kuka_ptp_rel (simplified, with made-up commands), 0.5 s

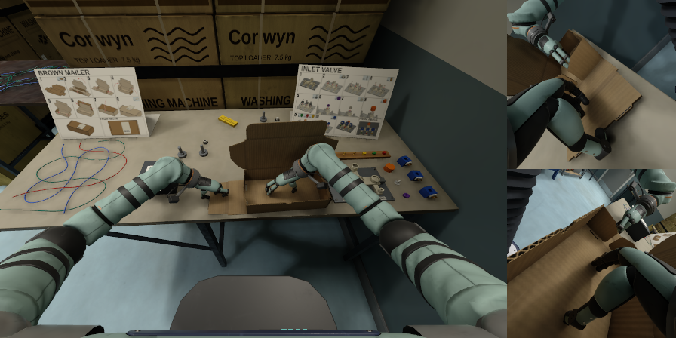R joints 36 26 -30 78 101 -94 -39, 457 -105 893, 1 2 -100, -9 100 2, 81, tips 14 -6 103, 18 89 104, 4 89 105. L joints 33 40 -41 87 105 -71 -39, 436 137 885, 2 -10 -100, -9 99 -10, 28, tips 13 -11 90, 13 -67 91, 5 -36 62. Torso joints 355. Base. Head 0 49. Camera 83 0 1481, 64 0 -77, 0 -100 0

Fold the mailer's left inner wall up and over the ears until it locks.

R: PTP_REL {A1 0.00, A2 0.00, A3 0.03, A4 -0.09, A5 0.04, A6 0.00, A7 -0.10}
R: SET_thumb({thumb_x -1.3, thumb_y 0.2, thumb_z -0.1})
L: PTP_REL {A1 -2.99, A2 -0.13, A3 5.63, A4 0.49, A5 9.93, A6 0.61, A7 -7.33}
L: GRIP(26.5)
